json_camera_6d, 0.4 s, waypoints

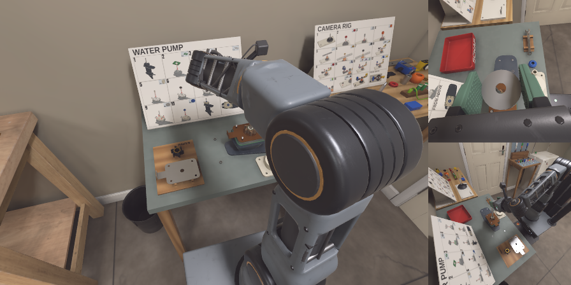R 127 -145 571, 79 8 60, 39 69 -61, 53. Base. Head -14 49. Camera 590, 0 -66 -75
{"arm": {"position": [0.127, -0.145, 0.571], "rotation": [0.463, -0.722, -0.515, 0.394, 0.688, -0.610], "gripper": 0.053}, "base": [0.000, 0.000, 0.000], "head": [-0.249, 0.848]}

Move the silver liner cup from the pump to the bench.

{"arm": {"position": [0.121, -0.063, 0.582], "rotation": [0.473, -0.721, -0.507, 0.397, 0.688, -0.608], "gripper": 0.043}, "base": [0.000, 0.000, 0.000], "head": [-0.249, 0.848]}
